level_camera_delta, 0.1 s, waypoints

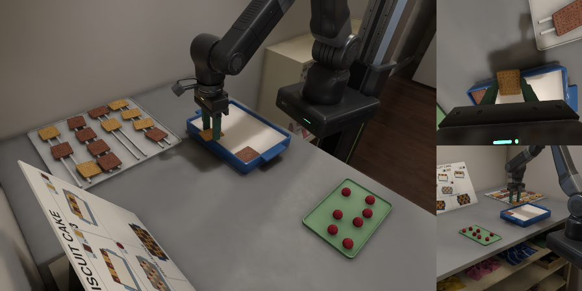R 0 490 651, 4 100 -7, -48 8 87, 47. Base. Camera 1419, 3 64 77, 100 -4 0

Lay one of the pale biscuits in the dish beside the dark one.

R550506493499479499498 B500500500
